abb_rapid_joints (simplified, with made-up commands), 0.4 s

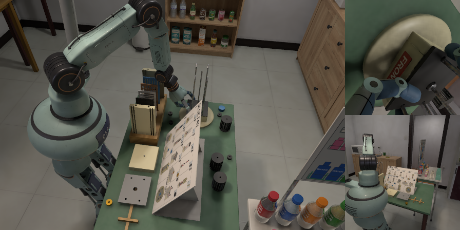R joints -41 55 112 -123 25 159, 435 294 54, 49 1 -87, 87 3 49, 89, tips 0 16 120, 64 33 147, -62 32 148. Torso joints 315. Base. Camera 475 -725 1041, -8 69 -72, 99 14 3
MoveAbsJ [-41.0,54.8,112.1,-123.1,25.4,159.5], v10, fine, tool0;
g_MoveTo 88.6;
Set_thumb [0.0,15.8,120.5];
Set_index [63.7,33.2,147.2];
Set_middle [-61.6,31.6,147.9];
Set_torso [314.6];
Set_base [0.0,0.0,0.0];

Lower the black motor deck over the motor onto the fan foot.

MoveAbsJ [-40.9,54.8,112.1,-123.2,25.2,159.4], v10, fine, tool0;
g_MoveTo 93.5;
Set_thumb [0.0,17.5,118.6];
Set_index [65.9,34.6,149.4];
Set_middle [-63.7,33.1,150.1];
